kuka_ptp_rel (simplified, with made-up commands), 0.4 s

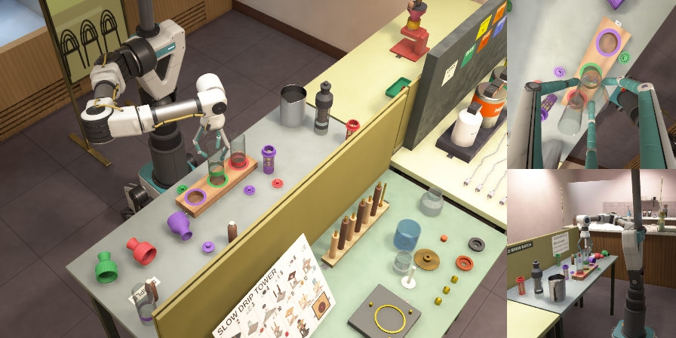R joints 112 41 -96 106 -77 91 62, 476 -102 176, -1 -1 -100, -100 -4 1, 52, tips 0 -33 199, 28 16 199, -28 16 199. Torso joints 267. Base. Camera 1547 -945 1546, -49 47 -73, 70 71 -1

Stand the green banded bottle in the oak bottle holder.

PTP_REL {A1 -0.28, A2 0.28, A3 0.10, A4 0.22, A5 -0.09, A6 -0.41, A7 0.09}
GRIP(37.6)
